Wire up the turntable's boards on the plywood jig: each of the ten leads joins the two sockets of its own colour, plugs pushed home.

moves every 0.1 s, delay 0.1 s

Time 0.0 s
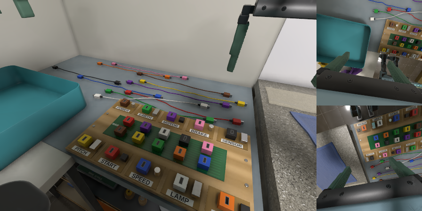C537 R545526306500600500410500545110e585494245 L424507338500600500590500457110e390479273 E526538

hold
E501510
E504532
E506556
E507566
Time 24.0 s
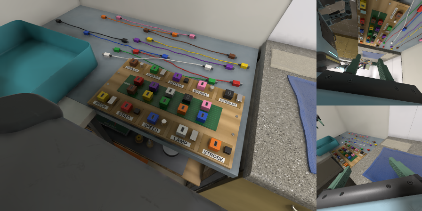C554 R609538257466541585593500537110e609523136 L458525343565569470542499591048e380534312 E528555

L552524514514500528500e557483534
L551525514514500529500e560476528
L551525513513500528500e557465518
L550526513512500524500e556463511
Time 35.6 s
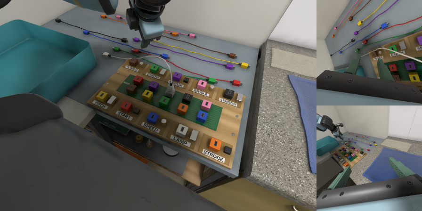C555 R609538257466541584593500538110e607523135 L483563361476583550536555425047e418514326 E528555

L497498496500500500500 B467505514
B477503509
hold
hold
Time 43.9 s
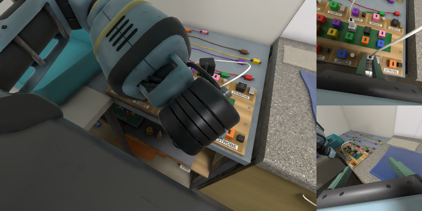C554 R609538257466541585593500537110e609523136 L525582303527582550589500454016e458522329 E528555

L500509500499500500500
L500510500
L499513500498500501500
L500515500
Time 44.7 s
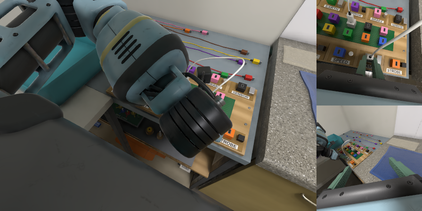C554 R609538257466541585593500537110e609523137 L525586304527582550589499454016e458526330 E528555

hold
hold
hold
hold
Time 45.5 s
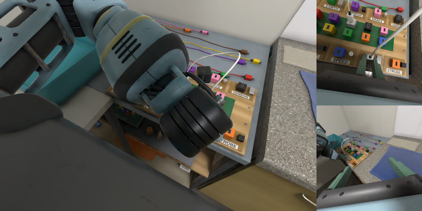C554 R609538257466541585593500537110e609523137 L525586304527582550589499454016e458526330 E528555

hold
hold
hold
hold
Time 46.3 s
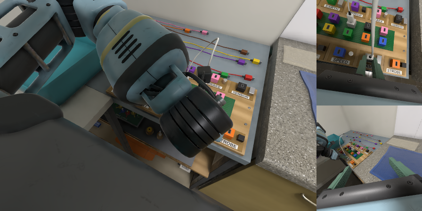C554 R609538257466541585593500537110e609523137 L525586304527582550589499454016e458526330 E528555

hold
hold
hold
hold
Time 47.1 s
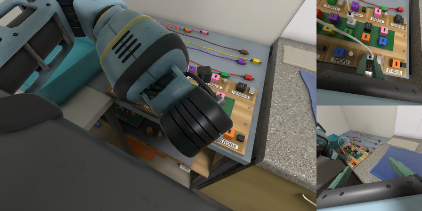C554 R609538257466541585593500537110e609523137 L525586304527582550589499454016e458525330 E528555

hold
hold
hold
hold
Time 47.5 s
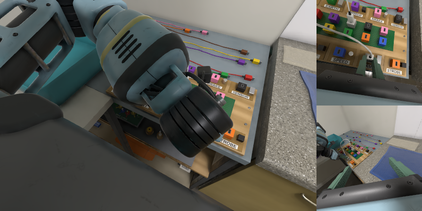C554 R609538257466541585593500537110e609523137 L525586304527582550589499454016e458525330 E528555

L500508500499500501500
L500505500500500500500
L500503500
L500502500499500501512
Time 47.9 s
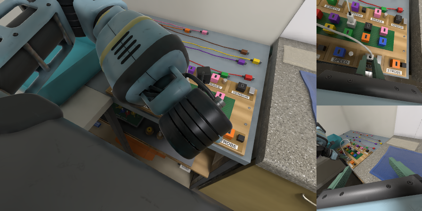C554 R609538257466541585593500537110e609523136 L524586303527582551589499454016e458525330 E528555

L500501500
hold
hold
L500499500
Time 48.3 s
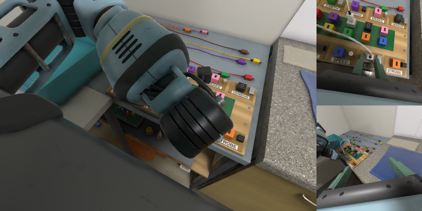C554 R609538257466541585593500537110e609523136 L524587303526583550589500454028e458525330 E528555

Re500500500 L500491501501501501500e498490499
L499479504502503504500e497481497
L498464510504507511500e494470495
L497452516506511517500e492463492
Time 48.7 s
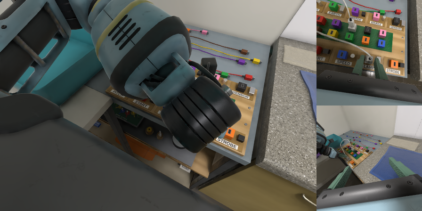C554 R609538257466541585593500537110e608523136 L524578305523583551586508450028e457518329 E528555

L495447523506513521500
L492448530506514524500
L489451536505515525500
L487454540504515525519
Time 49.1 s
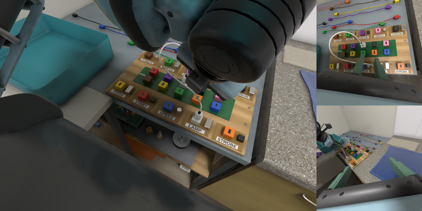C554 R609538257466541585593500537110e608523136 L521555318506584554566537435028e451504325 E528555

L486457543503515525500
L486462546502515524500
L485467547501513523500e491486494
L485472545501511519500
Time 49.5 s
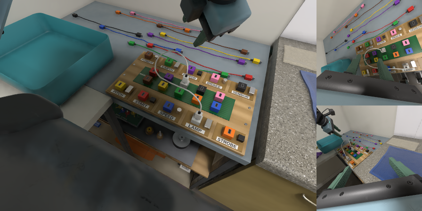C554 R609538257466541585593500537110e608523136 L515538337490582556534556425047e446497323 E528555

L488481535501507512500
L492492523500503505500
L497497511
hold
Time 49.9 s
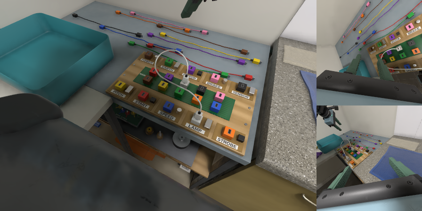C554 R609538257466541585593500537110e609523136 L511533348485581557523559422047e444496322 E528555

hold
hold
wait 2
B502502500
B508508500
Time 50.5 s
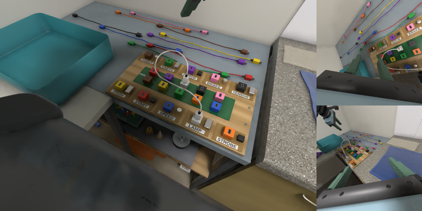C554 R609538257466541585593500537110e608523136 L511533348485581557523559423047e443496323 E528555

B517516500
B525524499
B529529499
B530530499
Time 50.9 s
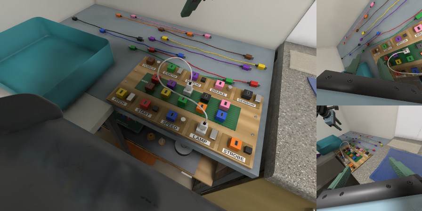C554 R609538257466541585593500537110e608523136 L511533348485581557523559423047e443496322 E528555

B527528500
B522522500
B515514500
B506506500
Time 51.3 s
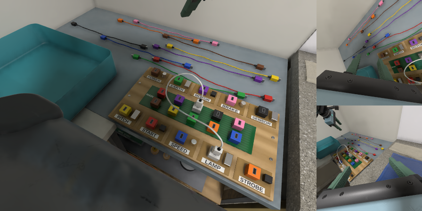C555 R609538257466541585593500537110e609523134 L511533348485581557523559422047e444496321 E528555

hold
hold
hold
hold
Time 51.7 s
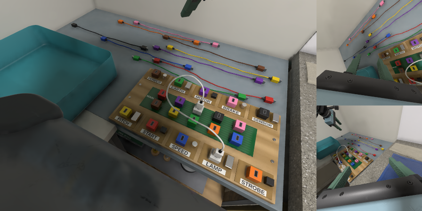C554 R609538257466541585593500537110e609523137 L511533348485581557523559423047e444496323 E528555

hold
hold
hold
L498503506500501501500
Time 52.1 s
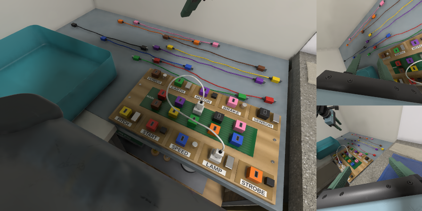C554 R609538257466541585593500537110e609523136 L511533348485581557523559423047e444496323 E528555

L496508513500502503500
L493517525498506511500
L491525535497510520500
L490532540496513525500
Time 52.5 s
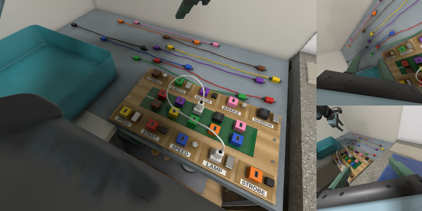C554 R609538257466541585593500537110e609523136 L508540358477579557506559420047e444500324 E528555

L489535541495515527500
L488537541493515528500
L489538540491514529500e523518503
L490539539490513529500
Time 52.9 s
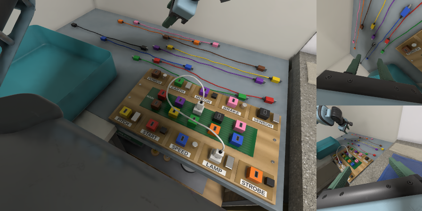C554 R609538257466541585593500537110e609523136 L503556375459572555466544417047e452508327 E528555

L490539538489513528500
L491542535487512527500
L492541531488511525500
L495537523491508518500
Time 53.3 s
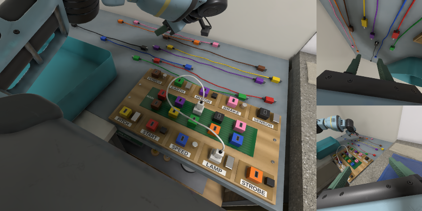C554 R609538257466541585593500537110e608523136 L498573390441562552440510420047e465521327 E528555

L497530515494505511500
L498520508
L499513504
L500506502
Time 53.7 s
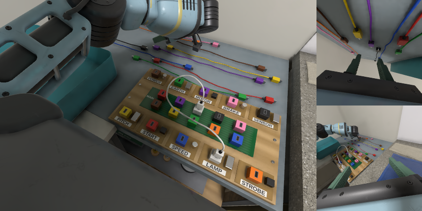C554 R609538257466541585593500537110e608523136 L497583395438559551436500423047e469530326 E528555

L501502500500500500500
hold
hold
L498505501500500500485
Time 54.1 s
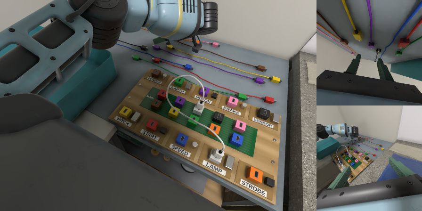C554 R609538257466541585593500537110e608523136 L497583395438559551436500423047e470530326 E528555

L496509503
L494514505
L494516506e500507500
L495518504
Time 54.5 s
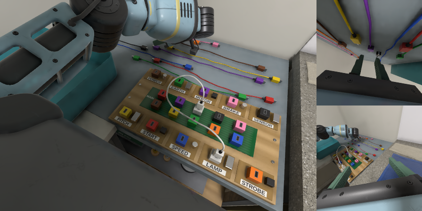C554 R609538257466541585593500537110e609523136 L495589397437559551437500423032e469533327 E528555

L497517502
L498512502
L499507501
L500503500
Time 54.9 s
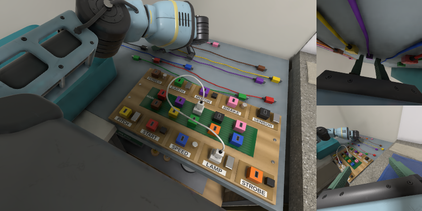C554 R609538257466541585593500537110e608523136 L494594397437559551437500423032e470536327 E528555

hold
hold
L500500500500500500467
hold
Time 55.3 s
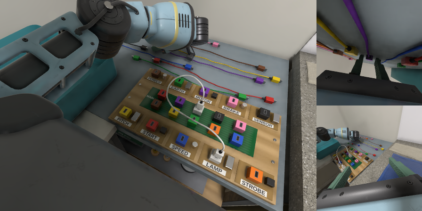C554 R609538257466541585593500537110e608523136 L494594397438559551436500423027e470536327 E528555

hold
hold
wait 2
L500492497
L502483494501500498500
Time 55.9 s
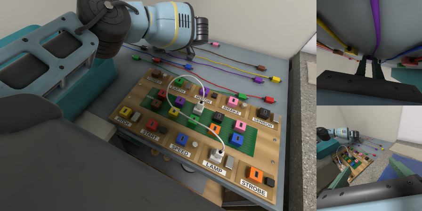C554 R609538257466541585593500537110e608523136 L494594397437559551436500423016e469535327 E528555

L506476489505497492500
L511475483509494484500
Re500499500 L515479479512491477500e480474504
L518485477513488473500
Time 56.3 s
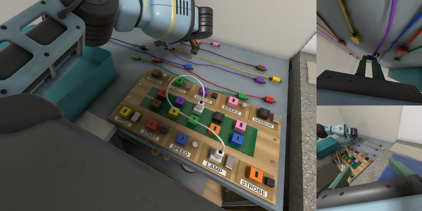C554 R609538257466541585593500537110e608523136 L497585393443562553440513421016e464528328 E528555

L520488475512487470500
L520489474511486469500
L520490473509485469500
L521491471508485469500e485493502
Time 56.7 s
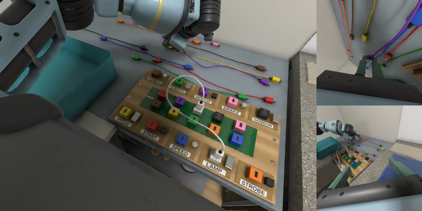C554 R609538257466541585593500537110e609523136 L506579381463574557475551418016e454521330 E528555

L522491469507484470500e487494501
L522492468505483469500e488499502
L522494467502483469500e489501502
L522494467501483469500
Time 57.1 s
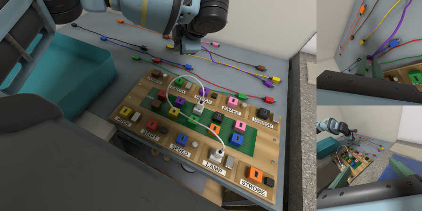C554 R609538257466541585593500537110e609523136 L516576367485580558521560423016e449520331 E528555

L522494465499483470500
L522494464498482470500
L522497463496482470500
L522498463494482470500e499510502
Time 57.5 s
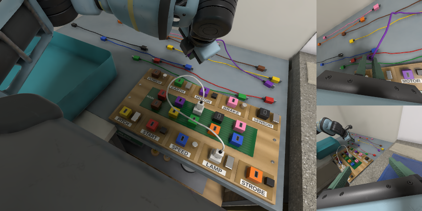C554 R609538257466541585593500538110e609523136 L524573354503583556558544432016e447522332 E528555

L520501462492483471500e500510502
L519504462492485473500
L513511466494489481500
L507515474497494489500
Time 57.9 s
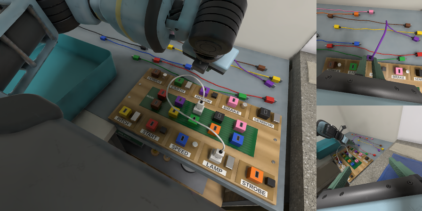C554 R609537257466541585593500538110e608523136 L534573336526582552586504450017e448528332 E528555

L502515484498497495500
L500511492
L499506497
hold
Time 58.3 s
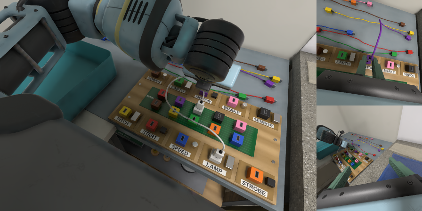C554 R609537257466541585593500537110e608523136 L535579329529581551588497453017e449531332 E528555

L500500501
hold
hold
L500503500
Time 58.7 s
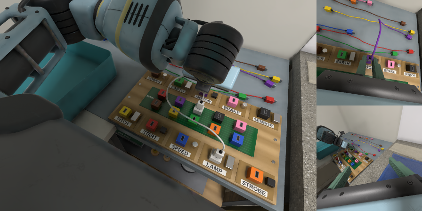C554 R609537257466541585593500537110e608523136 L535579329529581551588497453017e449531332 E528555

L500506500
L500508500499500501500
L500509500
L500510500499499500500
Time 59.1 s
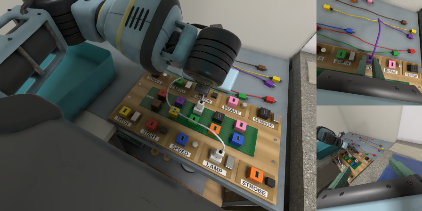C554 R609537257466541585593500537110e608523136 L535581330529581550588498453017e449533332 E528555

L500509500
L500510500499500500500e502502499
L500513500
L500516500498501502500
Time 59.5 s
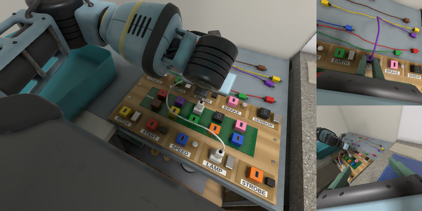C554 R609538257466541585593500537110e609523136 L535585330529581550589497454017e449535333 E528555

L500517500
L500516500497500502500
hold
hold
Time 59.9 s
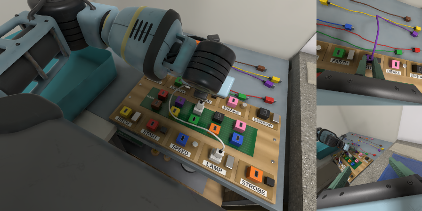C554 R609538257466541585593500537110e609523137 L535586330528582550589498454016e450536333 E528555

hold
L500508500498500501500
L500505500499500500500
L500503500
L500502500500500500512
